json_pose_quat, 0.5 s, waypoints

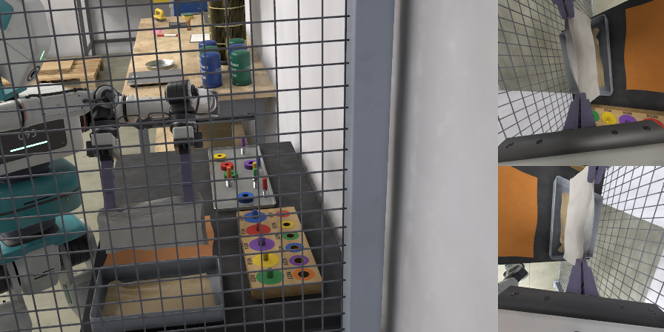R 454 68 1075, 42 -26 -87, 74 -46 49, 2. L 550 227 1076, 42 -26 -87, -74 45 -49, 2. Base. Camera 1759 -475 1756, -74 54 -40, 61 79 -5
{"right": {"position": [0.454, 0.068, 1.075], "rotation": [0.224, 0.844, 0.471, 0.122], "gripper": 0.002}, "left": {"position": [0.550, 0.227, 1.076], "rotation": [0.122, -0.473, 0.843, -0.223], "gripper": 0.002}, "base": [0.000, 0.000, 0.000]}

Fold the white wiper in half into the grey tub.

{"right": {"position": [0.513, 0.033, 1.058], "rotation": [0.224, 0.842, 0.473, 0.127], "gripper": 0.000}, "left": {"position": [0.610, 0.193, 1.058], "rotation": [0.124, -0.473, 0.843, -0.223], "gripper": 0.001}}
